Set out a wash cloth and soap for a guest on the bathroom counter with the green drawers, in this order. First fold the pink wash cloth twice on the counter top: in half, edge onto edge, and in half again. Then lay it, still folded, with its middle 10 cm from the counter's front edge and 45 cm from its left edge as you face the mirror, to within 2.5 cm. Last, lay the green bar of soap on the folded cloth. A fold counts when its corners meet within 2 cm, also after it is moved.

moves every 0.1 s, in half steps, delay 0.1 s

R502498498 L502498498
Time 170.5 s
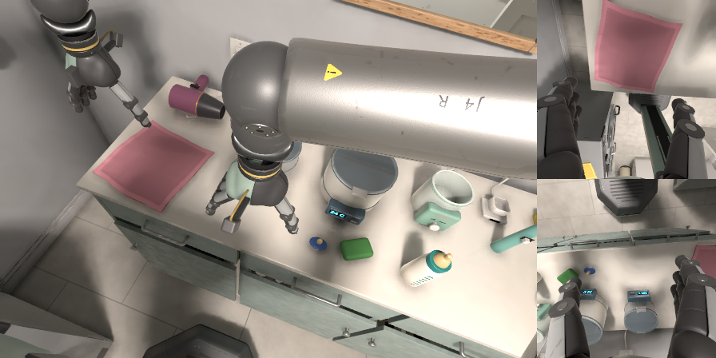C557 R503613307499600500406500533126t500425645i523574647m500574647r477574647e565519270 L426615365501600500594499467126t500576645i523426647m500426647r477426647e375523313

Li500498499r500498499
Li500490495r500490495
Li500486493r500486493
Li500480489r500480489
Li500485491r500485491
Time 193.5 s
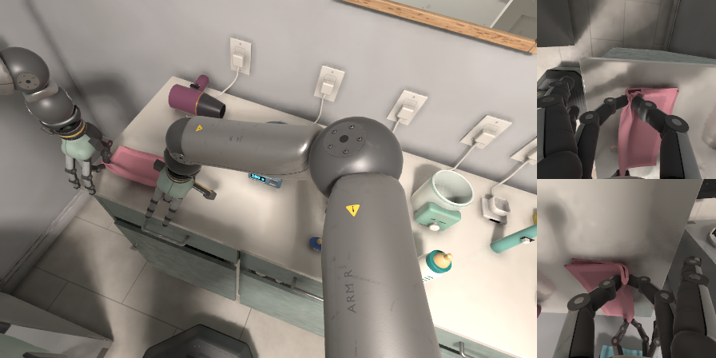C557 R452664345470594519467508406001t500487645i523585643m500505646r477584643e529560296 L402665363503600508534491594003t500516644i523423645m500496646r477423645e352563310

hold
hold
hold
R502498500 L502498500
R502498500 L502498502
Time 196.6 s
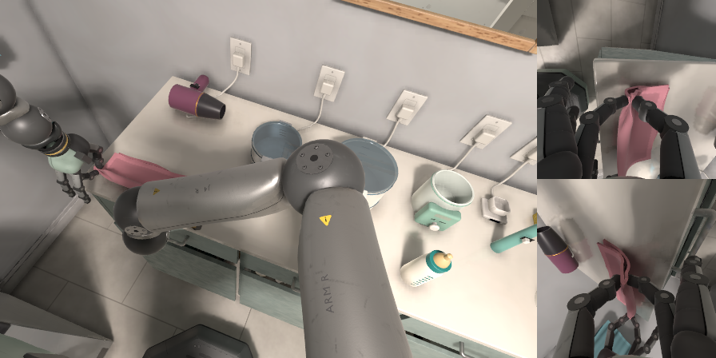C557 R450662338487572568474564427001t500487645i523585643m500505646r477584643e523570296 L400663357508597523533476591003t500516644i523423645m500496646r477423645e341566297

hold
R502492498502500500500 L502492500
R500460500506500497500e510508503 L505456505498500500500
R501424506510500497500e512492500 L508420515
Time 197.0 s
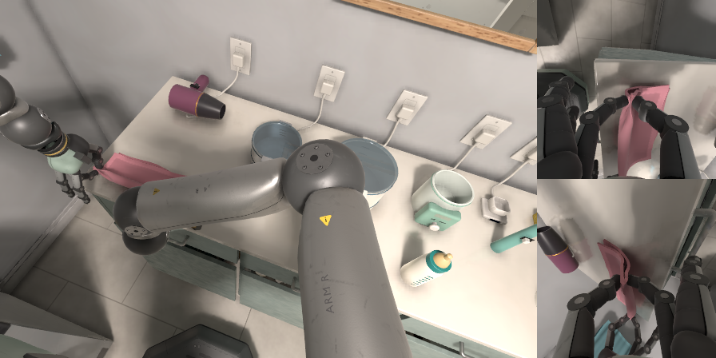C557 R450661338488572569474565428001t500487645i523585643m500505646r477584643e524570296 L400662357508597522533476591003t500516644i523423645m500496646r477423645e341565297

R509414523512500496500 L514410530498498502500
R514422541513500494500 L521420548496498503500
R520438554515500494500 L525436565
R525452565516500496500 L529448577498500500500
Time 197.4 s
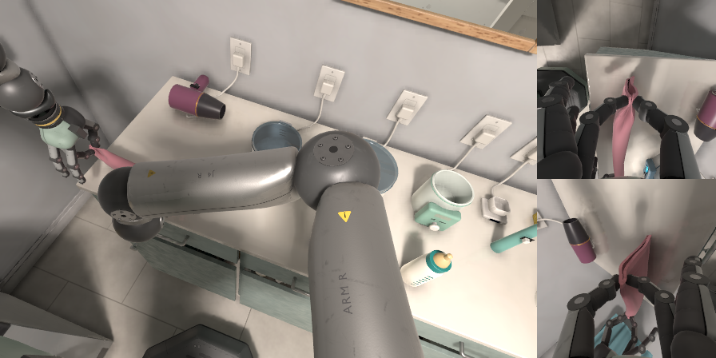C557 R451643345490566575477571434001t500487645i523585643m500505646r477584643e527563296 L403644366508598520533478592003t500516644i523422645m500496646r477422645e347559304

R528468575514500496500 L532464582
R528480573512500496500 L531478580
R520488546510500497500 L521488550e545480536
L508494515e518492514
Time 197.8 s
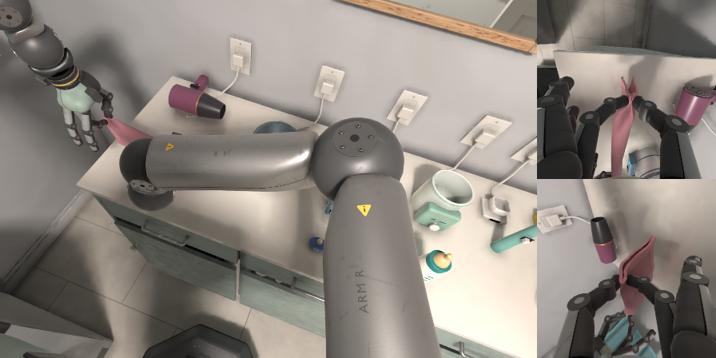C557 R457638360492560580479577440001t500486645i523585643m500505646r477584643e530560296 L409638382507598519533480592003t500516644i523422645m500496646r477422645e356555313

R499496494 Le502500502
hold
hold
hold
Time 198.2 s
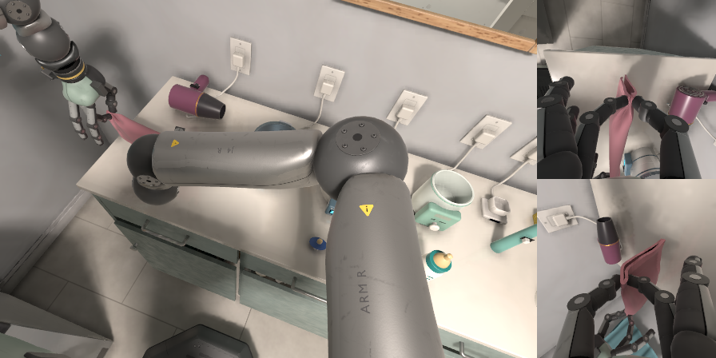C557 R457637361492558581480579442001t500486645i523585643m500505646r477584643e530559296 L409637384508598520533479592003t500516644i523422645m500496646r477422645e358554314

hold
R504500497 L504498497
hold
L502496498
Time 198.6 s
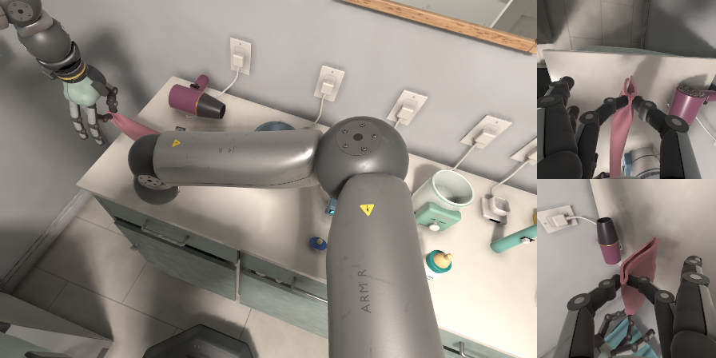C557 R458637362492558581479579442001t500486645i523585643m500505646r477584643e531559296 L410638384507598520533479592003t500516644i523422645m500496646r477422645e358554315

hold
L502498498
hold
hold
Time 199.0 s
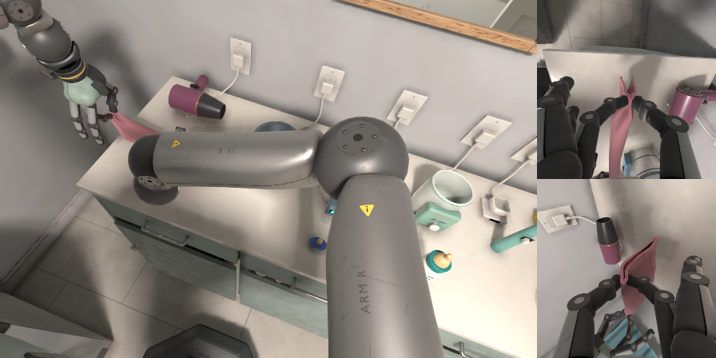C557 R458637362492558581480579442001t500486645i523585643m500505646r477584643e530559296 L410638384507598520533479592003t500516644i523422645m500496646r477422645e358554315

hold
hold
R492514471 L492514473502500500500
R482530446e474522504 L485534450504500499500
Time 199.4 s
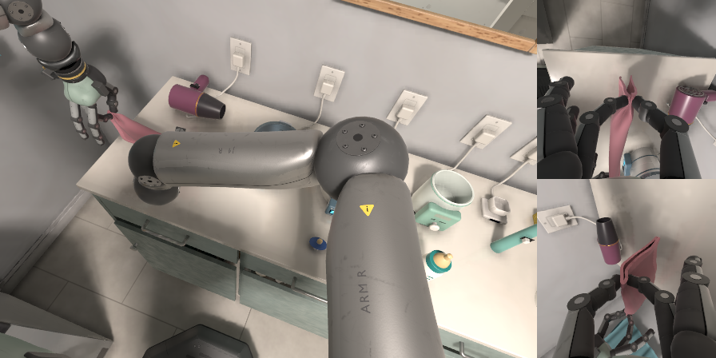C557 R458637361492558581479579442001t500486645i523585643m500505646r477584643e530560296 L410638384507598520533479592003t500516644i523422645m500496646r477422645e357555314

R477534433 L480542440
R477528435 L480542442
R477528437 L482546444
R482526442 L485548448496500501500
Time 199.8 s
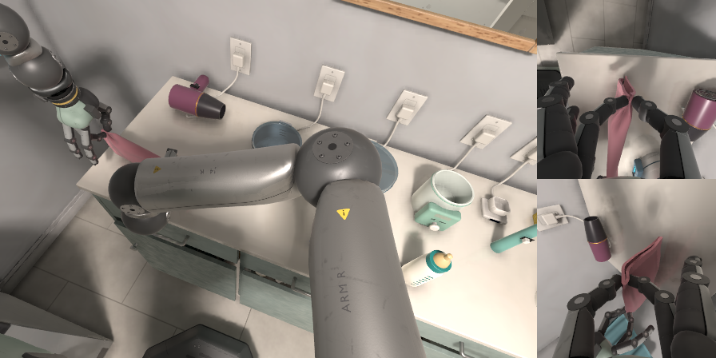C557 R452645348492558581480579442001t500486645i523585643m500505646r477584643e523568296 L405648372508597521533477592003t500516644i523422645m500496646r477422645e348560306

R482532440e459538498 L485550448492500501500
R482540446e461542495 L485548448492500503500
R489552463500500500500e487560494 L483546450492500503500
R499558480e511566492 L486542454490500503500
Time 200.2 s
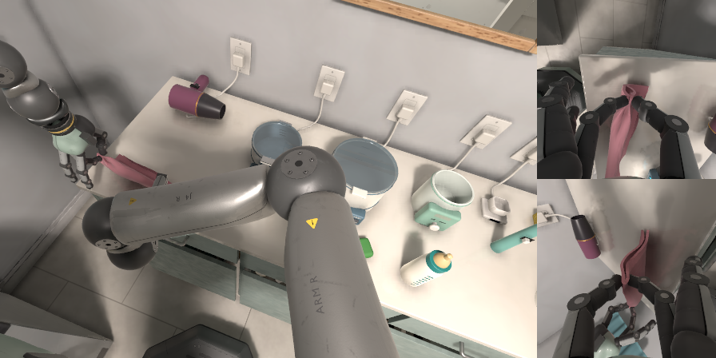C557 R448653336492558581480579442001t500486645i523585642m500505646r477584643e517578295 L402659361506598516533483593003t500516644i523422645m500496646r477422645e345564303

R505538491e511540494 L492524471
hold
hold
hold
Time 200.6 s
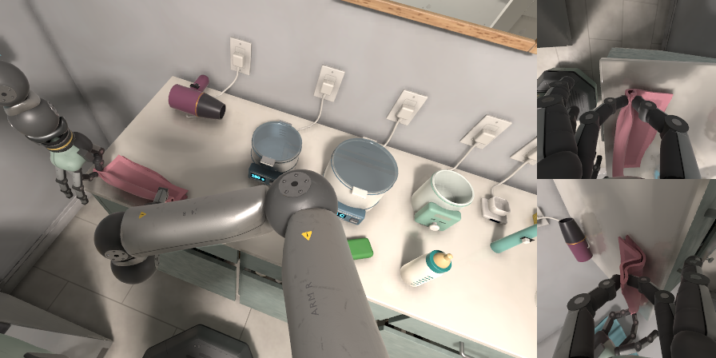C557 R449661335492558581479579442001t500486645i523585642m500505646r477584643e519584294 L400664356505599513534486593003t500516644i523422645m500496646r477422645e345565302

hold
hold
R499498496
R499496496 L502496498
hold
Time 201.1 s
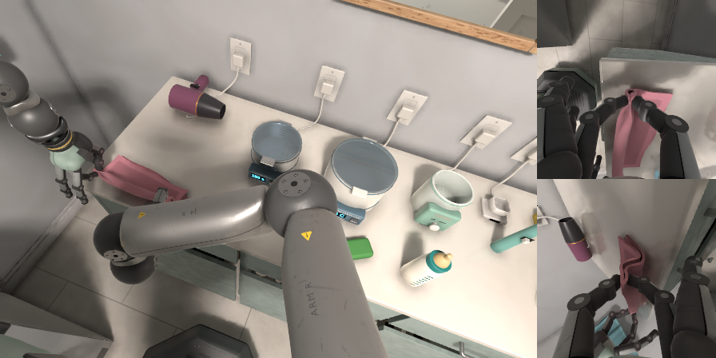C557 R448660335492558581479578442001t500486645i523585642m500505646r477585643e519584294 L400664356505599513534486593003t500516644i523422645m500496646r477422645e345565302

hold
hold
R500462502e512502500 L503460508506500499500
R503428508 L509422519510498497500
R511424523 L514416530510498497500
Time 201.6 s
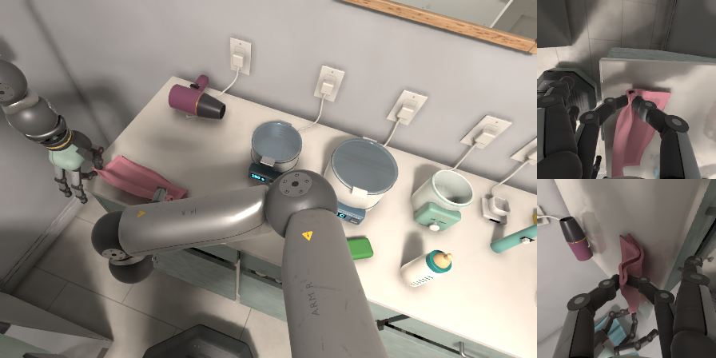C557 R448655336492558581479578441001t500486645i523585642m500505646r477585643e521584295 L400658358506599516534483593003t500516644i523422645m500496646r477422645e343563300

R518434540 L518428546506500497500
R522450560 L525444561502500500500
R528458573e549468501 L528450575e546468552
R533468580 L531460578e556470555
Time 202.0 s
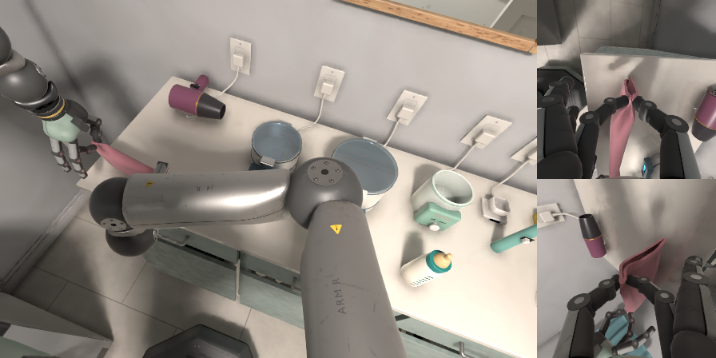C557 R452642346492558581480578442001t500486645i523585642m500505646r477585643e529575296 L404644369507598519533479592003t500516644i523422645m500496646r477422645e349558307

R534474582 L531468580e560476554
R531480580 L531478580e566480553
R529486577 L529484579e567484549
R519492548 L519492548
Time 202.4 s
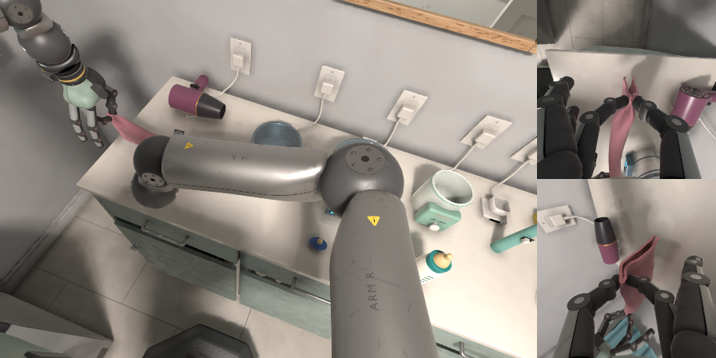C557 R459637365492558581479578442001t500486645i523585642m500505646r477585643e536568295 L411638387507598519533480592003t500516644i523422645m500496646r477422645e363553318

R508496515
hold
hold
L501496496502500500500
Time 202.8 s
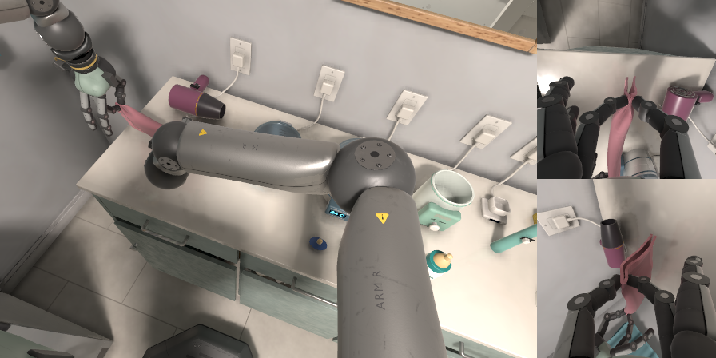C557 R460637369492558581479578441001t500486645i523585642m500505646r477585643e537567295 L412637392507598519533480592003t500516644i523422645m500496646r477422645e365553319

hold
R504500499
R504502497
hold
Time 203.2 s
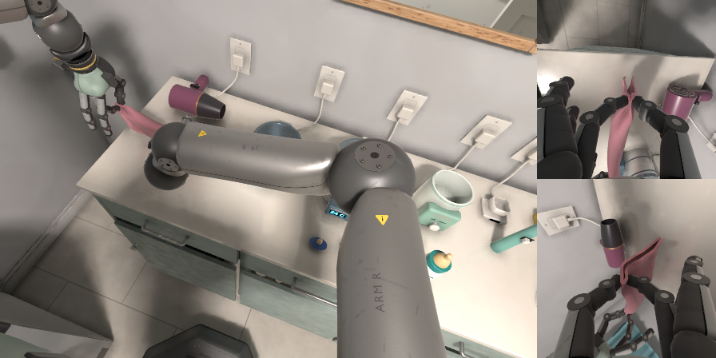C557 R460637369492558581479578441001t500486645i523585642m500505646r477585643e537567295 L413637392507598520533479592003t500516644i523422645m500496646r477422645e365553319

R501498496
R501496496500502500500
hold
hold
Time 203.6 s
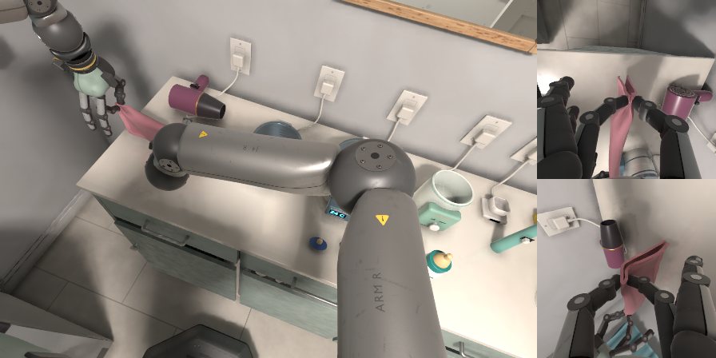C557 R460637369492558581479578442001t500486645i523585642m500505646r477585643e537568295 L413637392507598520533479592003t500516644i523422645m500496646r477422645e364553319

R502498498
hold
R499502492 L499502492
R492516473496500501500 L490518471502500500500
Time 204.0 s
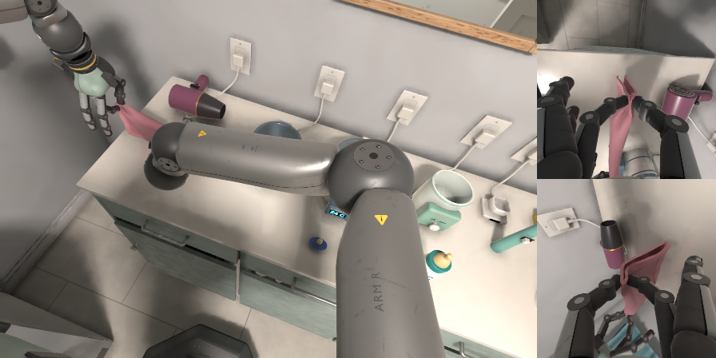C557 R460637369493558581479578442001t500486645i523586642m500505646r477585643e536568295 L413637392507598520533479592003t500516644i523422645m500496646r477422645e365553319

R486530454490500503500 L483534450504500497500
R483536448487500506500 L480540440
R483536448483500506500 L482542442
R485538452477500507500 L484544446498500500500
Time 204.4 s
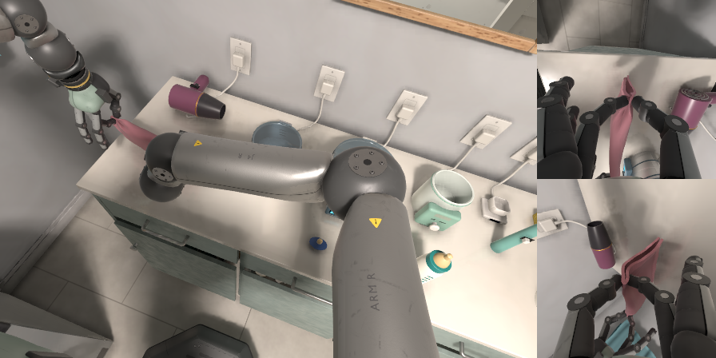C557 R457645360491564576477573435001t500487645i523586642m500505646r477585643e536574295 L409645382508597521533477592003t500516644i523422645m500496646r477422645e355559312

R488538457473500510500 L485542452496500503500
R491536465471500510500 L488538457494500503500
R492530473469500510500 L491532465
R495528476467500513500 L490528469494500501500
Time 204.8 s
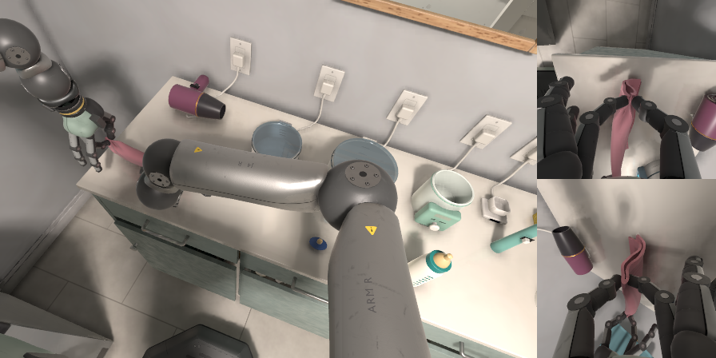C557 R454653351486578561472556422001t500487645i523586642m500505646r477585643e536579294 L406655372507598518533480592003t500516644i523422645m500496646r477422645e351562309

R495526480467500513500 L490524471494500503500
R498526484465500511500 L492522475494498503500
R498526486465500511500 L495520476492498503500
R498524486467500513500 L495520476492500503500e509498509
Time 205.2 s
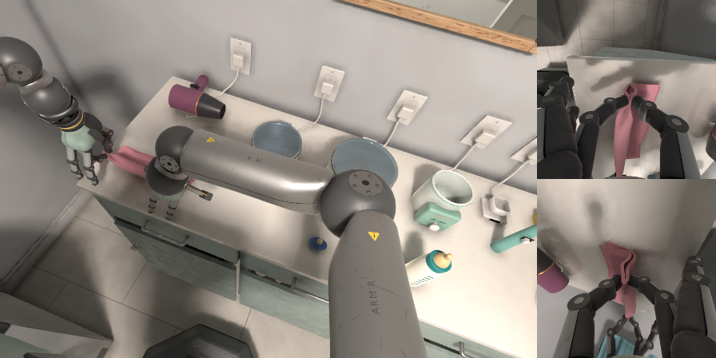C557 R453660347478589539468532411001t500487645i523586642m500505646r477585643e537583294 L404660367505599514533485593003t500516644i523422645m500496646r477422645e350564309

R498522486469500512500 L495518478492500503500
R501512490481500507500 L496508486
L499502494
hold
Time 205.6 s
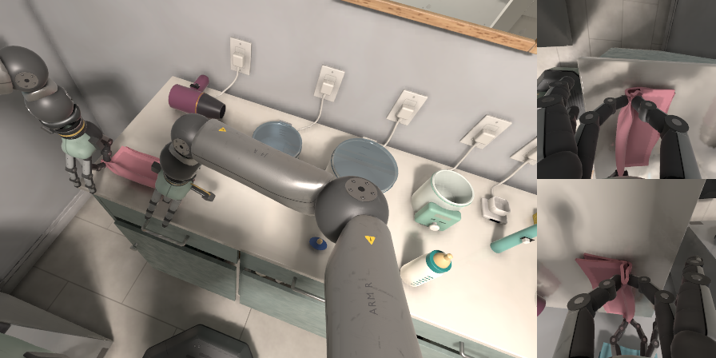C557 R452664345472593523467513407001t500487645i523586642m500505646r477585643e536585293 L402664364504599510533490594003t500516644i523422645m500496646r477422645e351563309

hold
hold
hold
R500498498
R500496498
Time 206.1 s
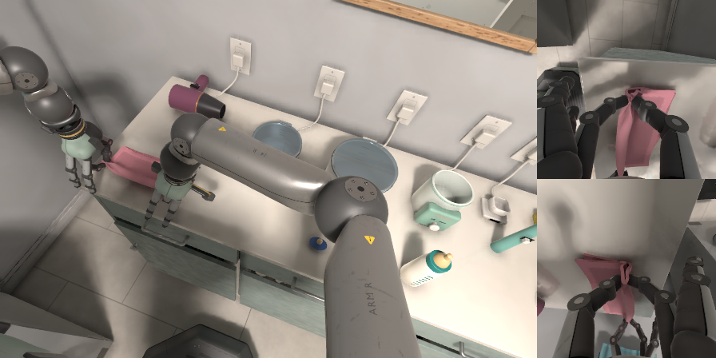C557 R452664345472593523467513407001t500487645i523586642m500505646r477585642e536585293 L403664364504599510533490594003t500516644i523422645m500496646r477422645e351563310

R500496498
hold
hold
Ri500504498r500504497
R501498496t500520489i500504497m500471480 L499498496t500479490i500497499m500530479r500497499
